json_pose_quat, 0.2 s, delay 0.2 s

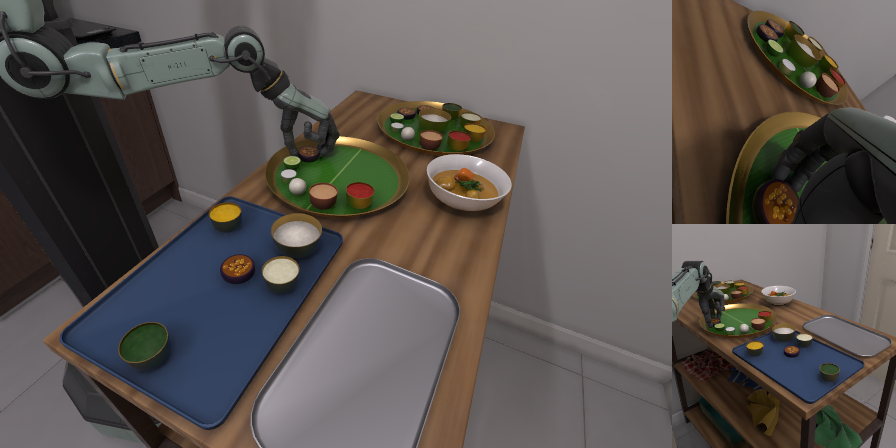R 344 394 26, 4 -3 -100, 56 83 0, 48, tips 20 22 149, 31 88 150, 8 89 150, -13 51 69. Base. Camera 874 -172 456, -46 60 -65, 77 63 4
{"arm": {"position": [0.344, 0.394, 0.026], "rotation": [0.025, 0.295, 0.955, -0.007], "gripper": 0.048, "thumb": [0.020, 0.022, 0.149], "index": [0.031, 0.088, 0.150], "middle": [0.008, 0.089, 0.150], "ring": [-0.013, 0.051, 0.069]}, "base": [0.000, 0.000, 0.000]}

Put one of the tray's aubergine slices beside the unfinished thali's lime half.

{"arm": {"position": [0.344, 0.393, 0.024], "gripper": 0.033, "thumb": [0.020, 0.025, 0.149], "index": [0.031, 0.087, 0.150], "middle": [0.008, 0.087, 0.150]}}
